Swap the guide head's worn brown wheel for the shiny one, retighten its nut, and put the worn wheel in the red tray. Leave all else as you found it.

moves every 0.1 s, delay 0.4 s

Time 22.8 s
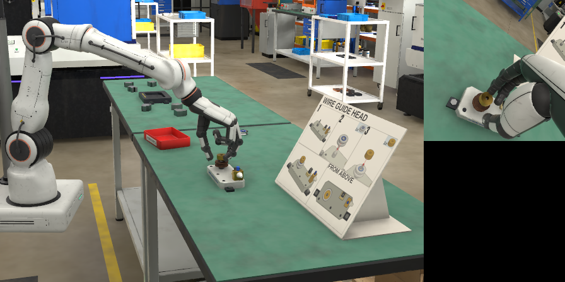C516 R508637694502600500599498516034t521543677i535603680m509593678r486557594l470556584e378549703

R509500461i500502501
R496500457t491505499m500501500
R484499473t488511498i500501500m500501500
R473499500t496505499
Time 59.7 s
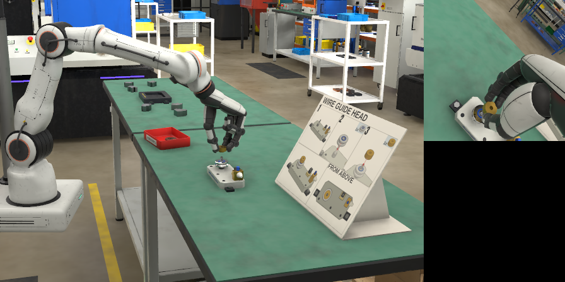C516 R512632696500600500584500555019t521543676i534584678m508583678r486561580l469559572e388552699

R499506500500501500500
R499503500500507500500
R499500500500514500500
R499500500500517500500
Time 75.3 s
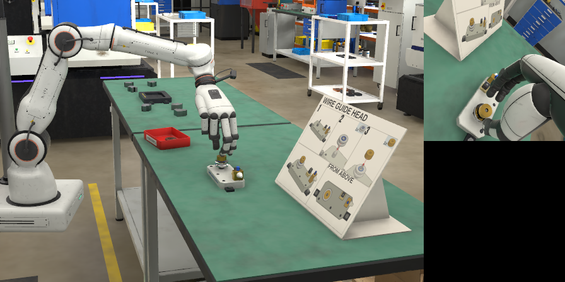C516 R511631696502600500539499408049t519531676i534600678m509603677r486559585l469557577e392553712

R471469502499500484500
R478476501499500488500l501500502
R486485500500500493500
R494494500
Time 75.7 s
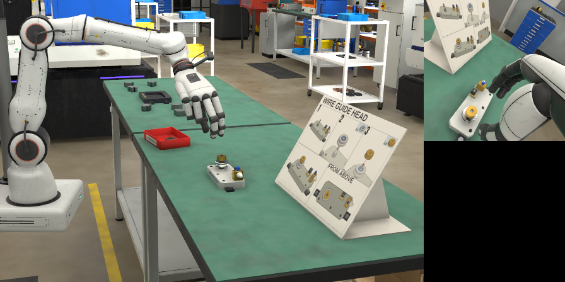C516 R502616697523597499538490408066t521523677i534610678m509610678r486557593l470556582e372548709

R499499500500500500500
hold
hold
hold
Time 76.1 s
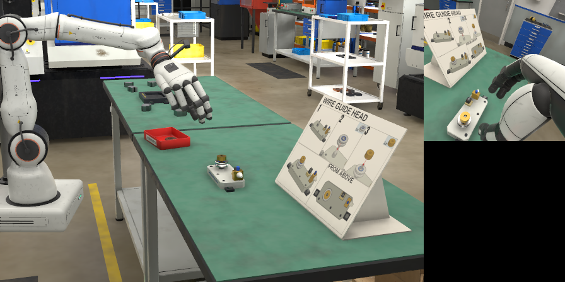C516 R494607698539592498535483408066t521523676i534610678m509610678r486557594l470556585e353547706

hold
hold
hold
hold
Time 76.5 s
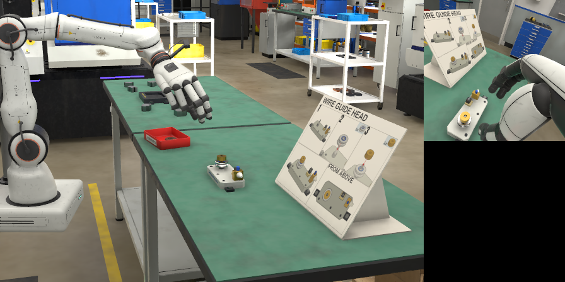C516 R494607698539592497535482408066t521523676i534610678m509610678r486557594l470556585e352547706

hold
hold
hold
hold
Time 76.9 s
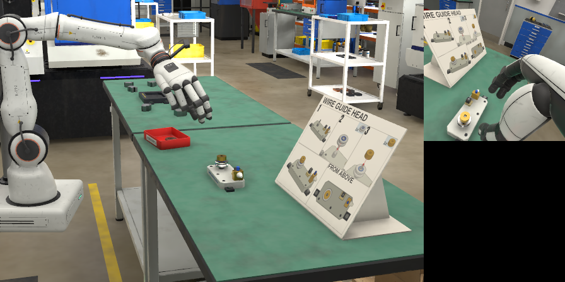C516 R494607698539592498535483408066t521523676i534610678m509610678r486557594l470556585e352547706

hold
hold
hold
hold
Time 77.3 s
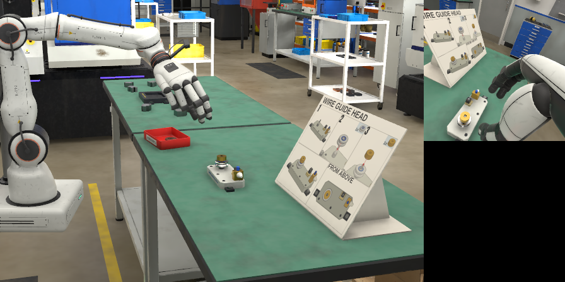C516 R494607698539592498535483408066t521523676i534610678m509610678r486557594l470556585e352547706

done
